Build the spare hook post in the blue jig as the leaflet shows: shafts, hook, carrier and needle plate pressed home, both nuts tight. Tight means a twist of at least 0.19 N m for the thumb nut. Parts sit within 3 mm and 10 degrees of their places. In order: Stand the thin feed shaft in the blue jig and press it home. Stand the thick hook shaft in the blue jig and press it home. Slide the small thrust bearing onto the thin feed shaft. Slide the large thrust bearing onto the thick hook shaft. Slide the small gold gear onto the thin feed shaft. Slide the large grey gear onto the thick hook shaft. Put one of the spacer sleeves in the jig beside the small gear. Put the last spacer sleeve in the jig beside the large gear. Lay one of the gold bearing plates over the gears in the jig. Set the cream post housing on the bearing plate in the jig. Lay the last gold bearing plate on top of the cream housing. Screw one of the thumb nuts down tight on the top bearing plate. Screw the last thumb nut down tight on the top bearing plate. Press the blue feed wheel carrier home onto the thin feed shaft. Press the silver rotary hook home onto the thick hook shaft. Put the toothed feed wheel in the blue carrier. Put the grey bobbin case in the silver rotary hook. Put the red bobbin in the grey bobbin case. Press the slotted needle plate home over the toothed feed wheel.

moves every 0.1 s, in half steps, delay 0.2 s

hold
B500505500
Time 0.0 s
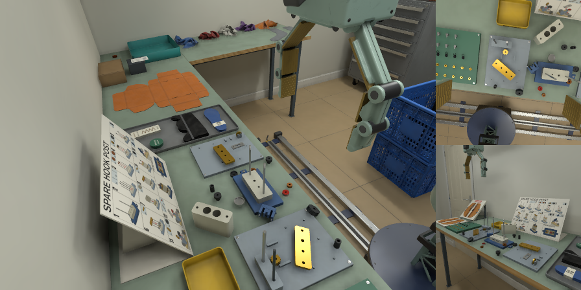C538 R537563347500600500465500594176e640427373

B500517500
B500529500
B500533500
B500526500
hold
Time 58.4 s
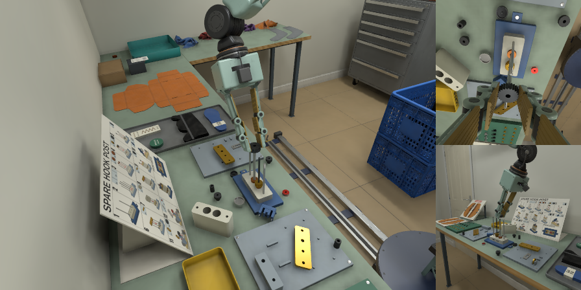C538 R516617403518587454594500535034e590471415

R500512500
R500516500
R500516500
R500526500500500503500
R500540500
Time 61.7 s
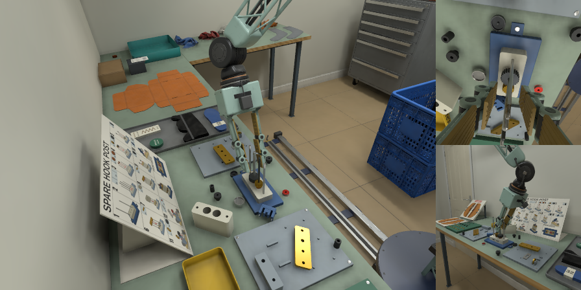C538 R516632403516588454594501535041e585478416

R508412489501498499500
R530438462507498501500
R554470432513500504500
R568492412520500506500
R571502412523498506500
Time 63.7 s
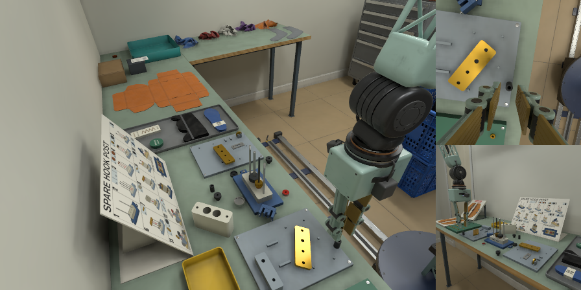C538 R564642343499600500593500536029e610449354

R500502500500500500500
hold
hold
R500512500
R501524501
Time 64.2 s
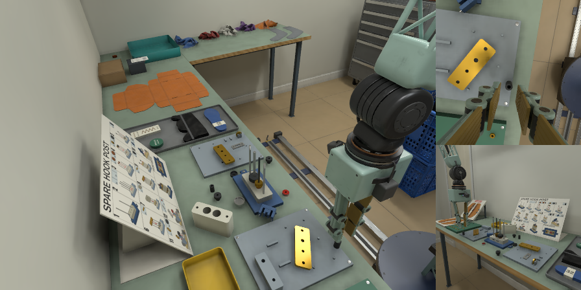C538 R564642343500600500593500536029e610449354

R501536501
R500538500
R500538500500500500500
R500534500
R500524500
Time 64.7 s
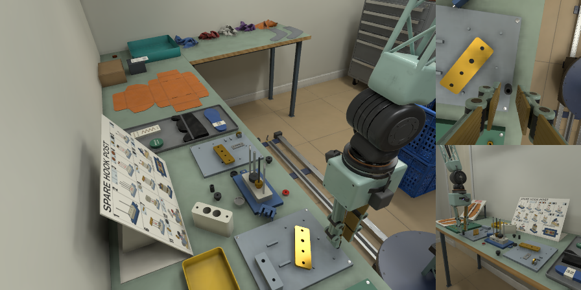C538 R564651343500600500593500536029e603455353

R500516500
hold
hold
R500500500500500500480
hold
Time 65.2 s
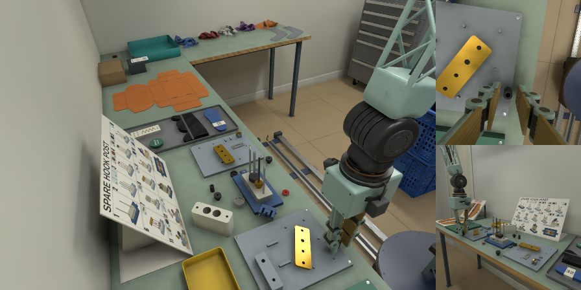C538 R564654343500600500593500536029e601458352

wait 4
R500500500500500500495
hold
hold
R499486501
R493470507
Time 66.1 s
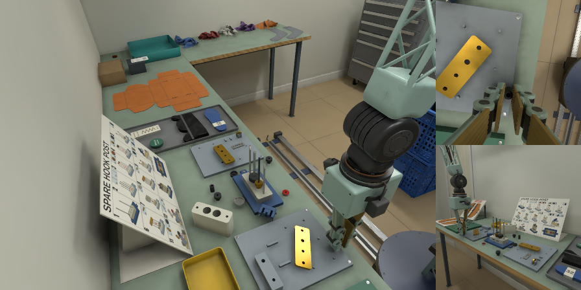C538 R564654343500600500593500536013e601458352

R475450525
R455442545
R441436562
R435434568
R432434571
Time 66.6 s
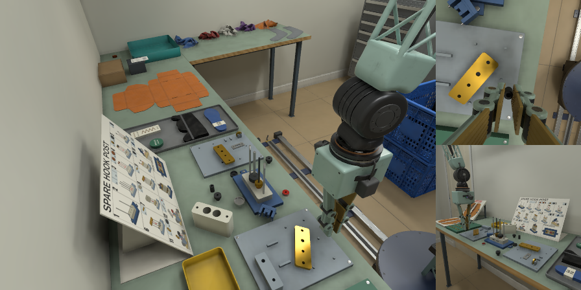C538 R556642352500600499593500536013e607451361

R432434571
R431436572
R431436572
R432434571
R434438569
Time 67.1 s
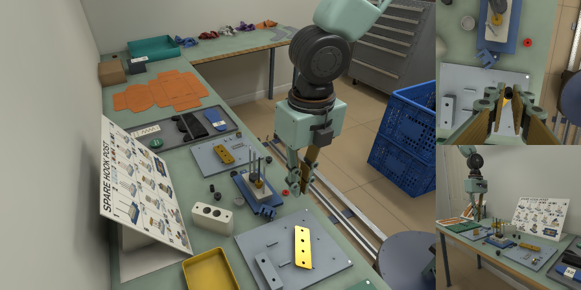C538 R538624370501600499593500536013e610447374

R438452565
R446472557
R463494540
R479508524
R490510510
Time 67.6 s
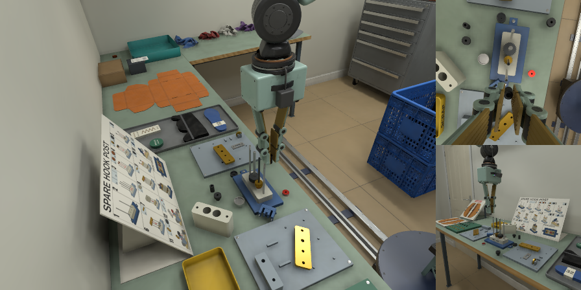C538 R524613385501600499593499536013e609448383

hold
hold
R500508500
R500514500499500499500
R499516499
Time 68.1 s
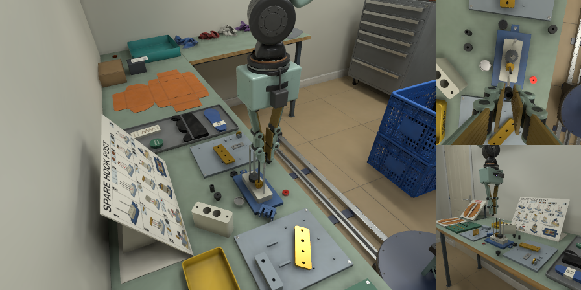C538 R522615386500600500593500536013e608449383

R500516500
R500520500
R500524500
R500530500
R501538499
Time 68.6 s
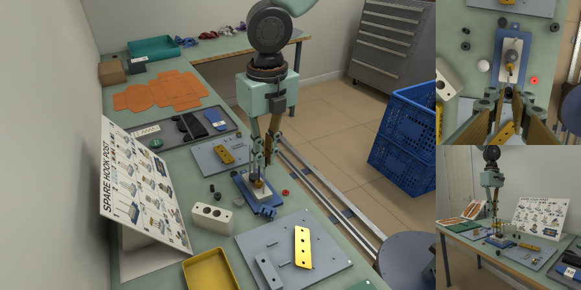C538 R522620386501600499593500536013e604452383

R501550499
R500556500
R500556500
R499558499
R500556500
